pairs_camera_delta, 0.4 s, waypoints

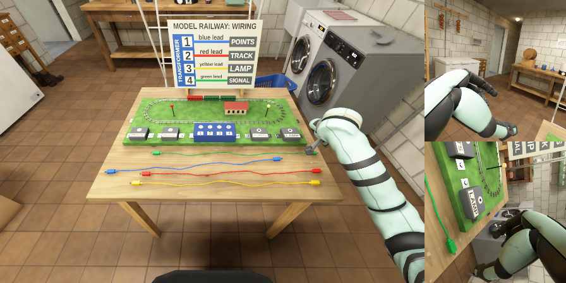R 371 -13 592, 54 50 68, -13 -75 65, 33, tips 13 8 105, 13 69 105, 5 36 63. L -443 -89 287, 30 -27 91, 85 51 -13, 34, tips 13 -7 105, 13 -71 105, 5 -37 63. Base. Head 0 40. Camera 550, 0 -66 -75

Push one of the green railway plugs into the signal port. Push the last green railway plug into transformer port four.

R: position x=+0 y=+5 z=+6 rotation rx=+0.0 ry=-0.1 rz=+0.0 grip=-7 thumb thumb_x=+0 thumb_y=+7 thumb_z=+0 index index_x=+0 index_y=-7 index_z=+0 middle middle_x=+0 middle_y=+0 middle_z=+0 | L: position x=+26 y=+23 z=+80 rotation rx=+1.3 ry=-1.7 rz=+15.4 grip=-12 thumb thumb_x=+0 thumb_y=-11 thumb_z=-1 index index_x=+1 index_y=+13 index_z=-1 middle middle_x=+0 middle_y=+0 middle_z=-1 | base forward=+0 left=+0 turn_left=+0.0 | head pan=+0.6 tilt=+0.1
